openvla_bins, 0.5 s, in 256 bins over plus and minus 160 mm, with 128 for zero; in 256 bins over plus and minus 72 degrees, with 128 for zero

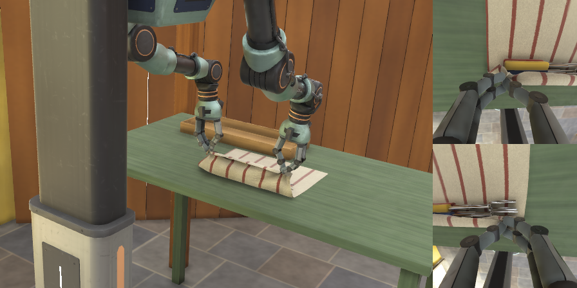R 198 66 1561, -18 89 42, 82 38 -44, 0, tips 0 -7 146, 12 5 146, -12 2 145. L -21 5 1696, 3 96 29, 84 14 -53, 0, tips 0 4 146, 12 -7 146, -12 -4 145. Base. Camera 660, 6 -94 -34

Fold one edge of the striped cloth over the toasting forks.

140 142 156 141 132 118 1 128 128 128 128 128 128 128 128 128 138 142 154 143 131 121 0 128 128 128 128 128 128 128 128 128 128 128 128
